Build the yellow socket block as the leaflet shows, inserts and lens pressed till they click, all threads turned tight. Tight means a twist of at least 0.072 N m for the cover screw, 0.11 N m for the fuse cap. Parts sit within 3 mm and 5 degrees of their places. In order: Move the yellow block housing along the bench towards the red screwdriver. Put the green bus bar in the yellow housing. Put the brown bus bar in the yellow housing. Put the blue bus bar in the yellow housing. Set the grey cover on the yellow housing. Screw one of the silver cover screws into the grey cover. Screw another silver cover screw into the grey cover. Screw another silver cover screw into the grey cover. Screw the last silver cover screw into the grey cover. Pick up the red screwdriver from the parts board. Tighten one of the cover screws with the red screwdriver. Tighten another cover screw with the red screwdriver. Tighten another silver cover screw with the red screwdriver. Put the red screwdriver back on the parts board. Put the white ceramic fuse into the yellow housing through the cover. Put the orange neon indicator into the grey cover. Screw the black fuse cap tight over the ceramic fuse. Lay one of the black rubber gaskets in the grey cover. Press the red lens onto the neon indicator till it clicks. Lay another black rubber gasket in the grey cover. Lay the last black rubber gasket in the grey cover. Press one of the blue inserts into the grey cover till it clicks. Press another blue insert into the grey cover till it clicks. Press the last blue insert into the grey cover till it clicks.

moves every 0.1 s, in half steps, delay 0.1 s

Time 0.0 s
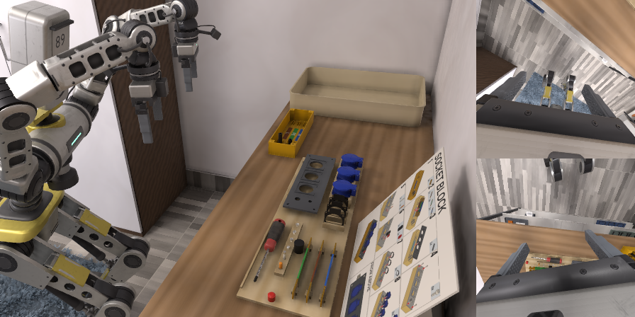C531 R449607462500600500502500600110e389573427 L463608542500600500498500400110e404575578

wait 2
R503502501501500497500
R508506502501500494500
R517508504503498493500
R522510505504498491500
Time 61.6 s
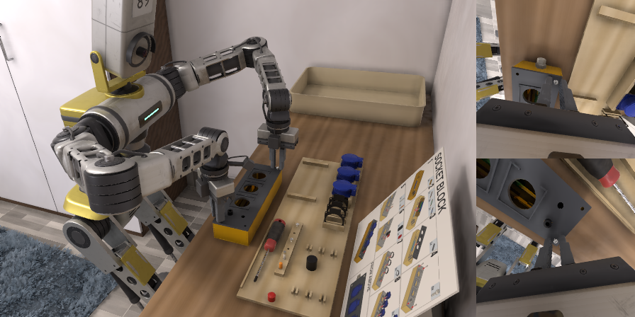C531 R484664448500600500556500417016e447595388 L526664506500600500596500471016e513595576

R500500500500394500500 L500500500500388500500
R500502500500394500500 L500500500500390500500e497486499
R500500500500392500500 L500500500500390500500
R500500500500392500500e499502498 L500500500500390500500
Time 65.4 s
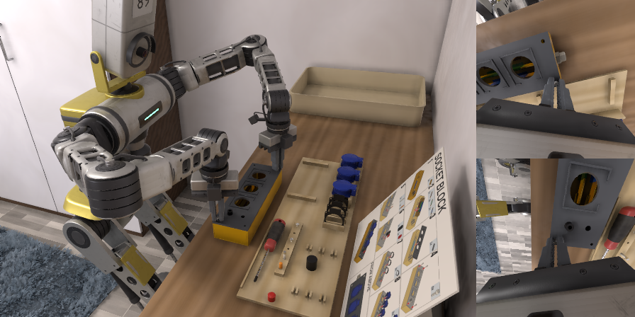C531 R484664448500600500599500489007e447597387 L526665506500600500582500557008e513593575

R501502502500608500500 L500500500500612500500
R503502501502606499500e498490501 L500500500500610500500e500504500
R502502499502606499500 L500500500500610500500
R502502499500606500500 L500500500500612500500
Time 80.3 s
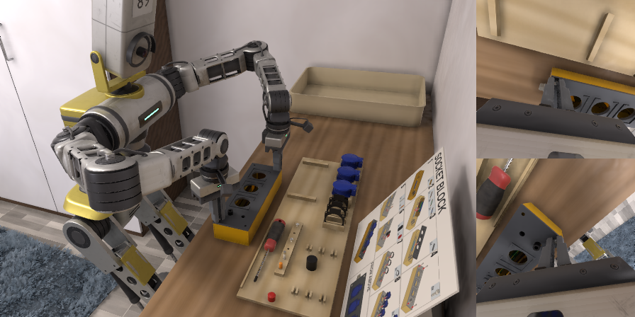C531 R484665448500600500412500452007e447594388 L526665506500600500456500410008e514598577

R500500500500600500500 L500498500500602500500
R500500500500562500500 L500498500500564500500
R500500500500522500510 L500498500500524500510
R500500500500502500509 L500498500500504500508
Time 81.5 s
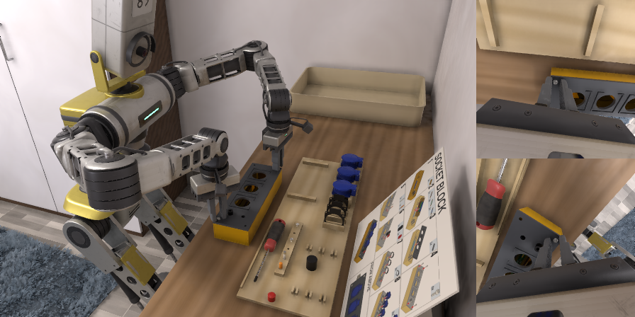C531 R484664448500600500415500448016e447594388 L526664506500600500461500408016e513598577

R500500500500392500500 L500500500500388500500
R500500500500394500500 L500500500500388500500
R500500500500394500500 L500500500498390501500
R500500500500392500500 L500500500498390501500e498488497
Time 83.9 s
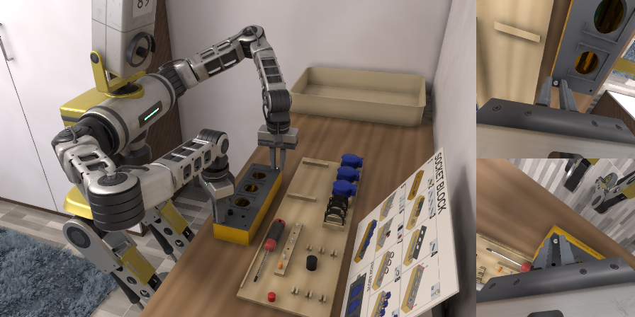C531 R484665448500600500455500590016e447602387 L526665506500600500405500531016e511586573

hold
hold
hold
R500500500500500500484 L501500502500500500484
hold
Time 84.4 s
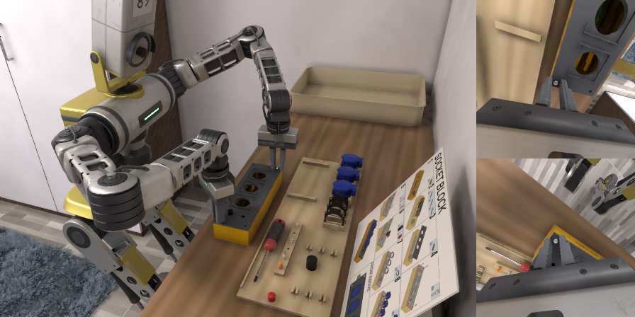C531 R484665448500600500455500589013e447602387 L526665506500600500405500530016e511586573

hold
hold
R500500500500508500500 L500500500500508500500
R500500500500546500500e501494502 L500500500500548500500
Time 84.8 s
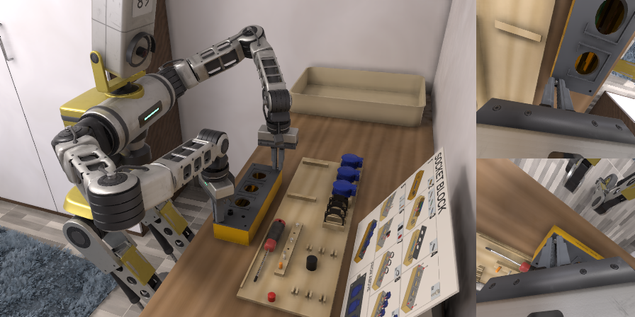C531 R484665449500600500456500590007e447602387 L526665506500600500405500531007e511586573

R500500500500584500500 L500500500500588500500
R500500500500602500500 L500500500500606500500
R499500498500606500500e498492501 L500500500500610500500
R499500498500608500500 L500500500500612500500e500508504
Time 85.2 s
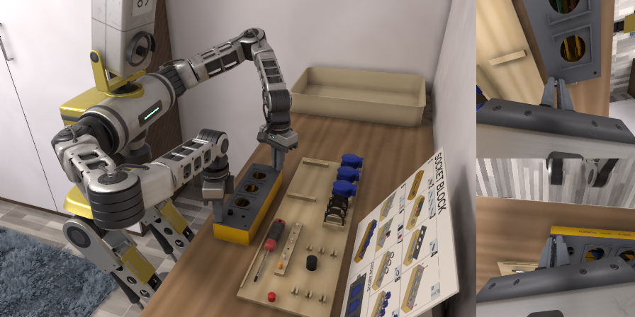C531 R484665449500600500517500599006e447602387 L526665506500600500443500582007e512588574

R499500498500608500500 L500500500500612500500
R499500498500606500500 L500500500500610500500
R500500500500606500500 L501500502500610500500
R500500500500608500500e500494500 L501500502500612500500
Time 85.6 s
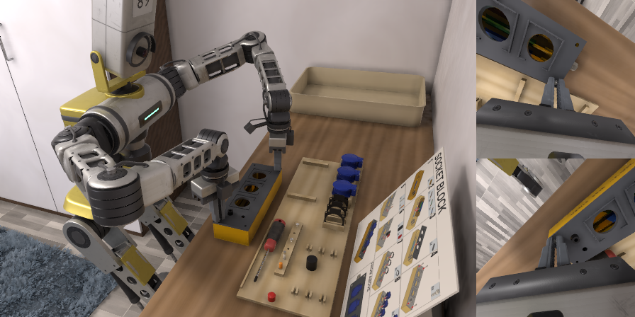C531 R484665448500600500583500556006e447600387 L526665506500600500523500597007e512590575

R500500500500608500500 L501500502500612500500
R500500500500606500500 L500500500500610500500e501506502
R500500500500606500500e497488499 L500500500500610500500
R500500500500606500500 L500500500500612500500
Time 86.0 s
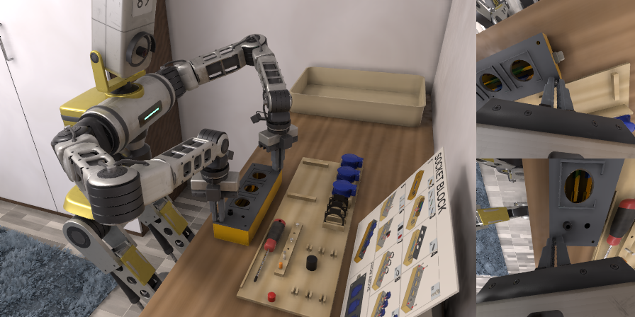C531 R484665448500600500598500479006e447599387 L526665506500600500588500548007e513593575

R500500500500606500500 L500500500500612500500
R500500500500608500500 L500500500500610500500e500506504
R500500500500608500500 L500500500500610500500
R500500500500606500500 L500500500500612500500
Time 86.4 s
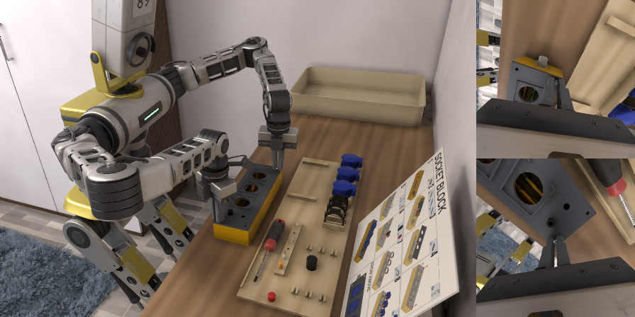C531 R484665448500600500552500414007e447598387 L526665506500600500594500466007e513595576

R500498500500606500500e498490501 L501500502500612500500e500506504
R500498500500608500500 L501500502500610500500
R500498500500608500500 L500500500500610500500
R499498498500606500500 L500500500500610500500e501504502
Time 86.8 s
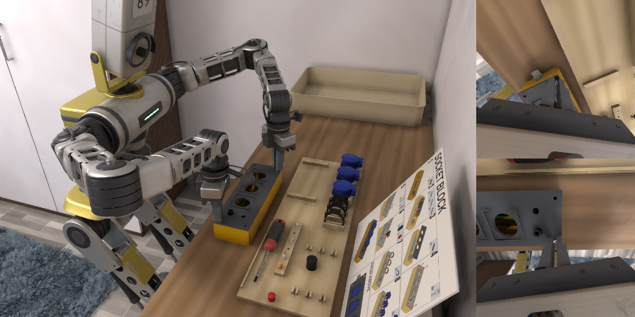C531 R484665449500600500474500404007e447596388 L526665506500600500538500407007e513597576

R499498498500606500500 L500500500500610500500
R500498500500608500500e499488503 L501500502500612500500
R500498500500608500500 L499500503500612500500
R500498500500608500500 L499500503500612500500
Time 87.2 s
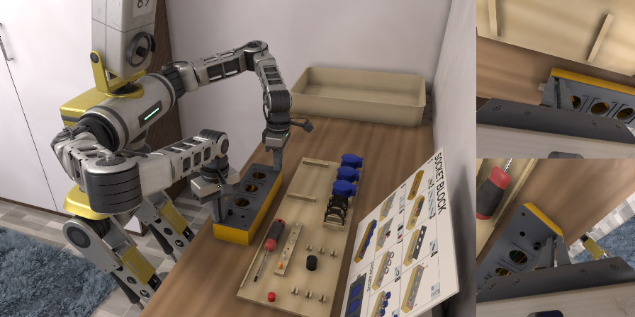C531 R484665448500600500412500452007e447595388 L527665506500600500457500410007e514598577

R500498500500600500500 L500500500500604500500e500500500
R500498500500564500500 L500500500500566500500
R500498500500524500510 L499500498500524500510
R500498500500504500508 L499500498500504500509
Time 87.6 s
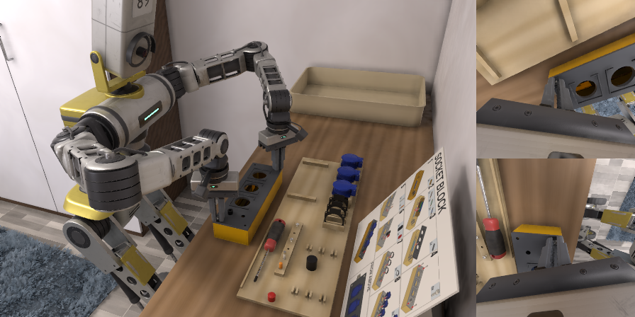C531 R484665448500600500400500508008e447594388 L527665507500600500413500450012e513599577

hold
hold
R500502500
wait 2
R500500500
hold
L500496500
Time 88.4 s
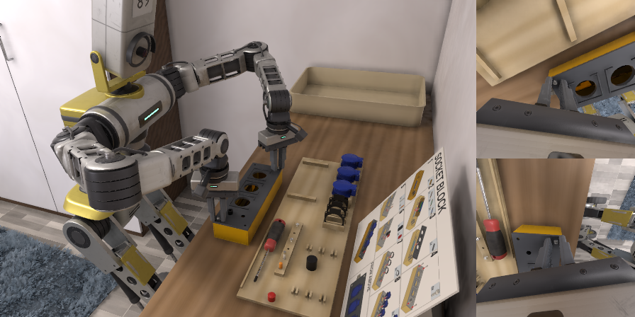C531 R484665448500600500400500508016e447594388 L526665506500600500413500450016e514599577

L500482500
L500470500500498500503
L502468492500482500500
L503474482500462500500
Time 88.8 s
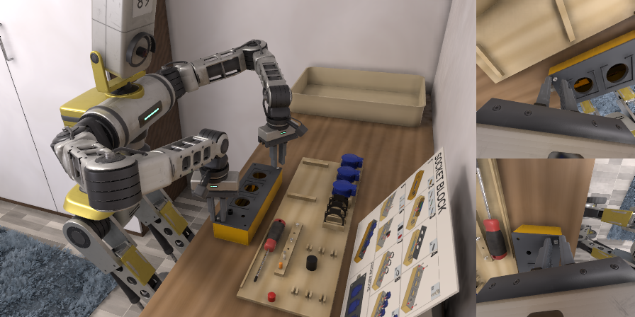C531 R484665448500600500400500508016e447594388 L526660506500600500414500448019e513598577

L505488466500434500500
L507498454500410500500
L507502446500398500500e510486444
L507502446500392500500e508484444
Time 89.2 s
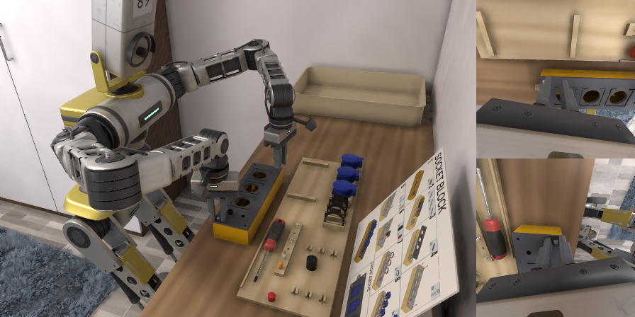C531 R484665448500600500400500508016e447594388 L528658498500600500454500411019e515596570

L510502447500390500500e506488445
L509502445500392500500e503490444
L507502446500392500500
L507502446499392498500
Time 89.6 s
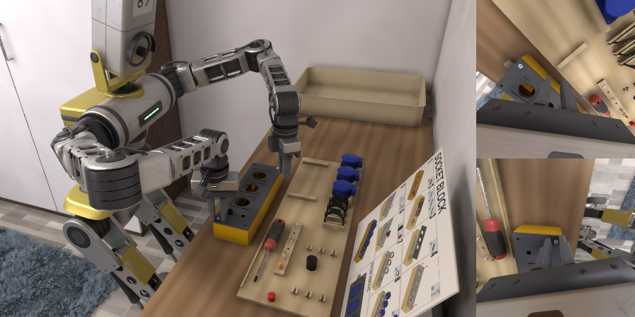C531 R484665448500600500400500508016e447594388 L529658486500600501534501406019e516593557

L510502447499392498500
L507502446500392500500
L507502446500390500500e490492442
L508502448499390498500e489492444
